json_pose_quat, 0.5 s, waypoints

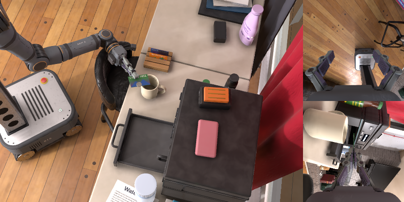R 480 -442 132, 9 -100 -3, 18 -1 98, 1. L 641 217 129, 0 0 -100, 0 -100 0, 106. Camera 122 -1111 1499, 24 35 -91, 85 -52 2
{"right": {"position": [0.480, -0.442, 0.132], "rotation": [0.697, 0.710, 0.095, -0.032], "gripper": 0.001}, "left": {"position": [0.641, 0.217, 0.129], "rotation": [0.000, -1.000, 0.000, 0.001], "gripper": 0.106}}

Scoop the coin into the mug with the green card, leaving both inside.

{"right": {"position": [0.496, -0.443, 0.131], "rotation": [0.633, 0.720, 0.231, -0.167], "gripper": 0.000}}
